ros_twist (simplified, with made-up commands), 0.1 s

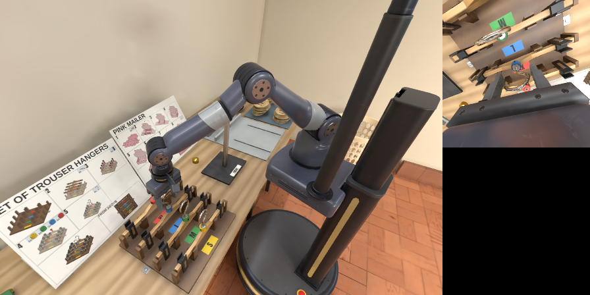R 308 552 144, 0 0 -100, -16 99 0, 59. Base. Camera -172 795 776, 55 -58 -60, -71 -70 4

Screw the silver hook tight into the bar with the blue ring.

twist: {linear: {x: 0.005, y: -0.002, z: 0.003}, angular: {x: -0.07, y: 0.05, z: 1.85}}
gripper: {position: 0.059}
cmd_vel: {linear: {x: 0.000, y: 0.000}, angular: {z: 0.00}}
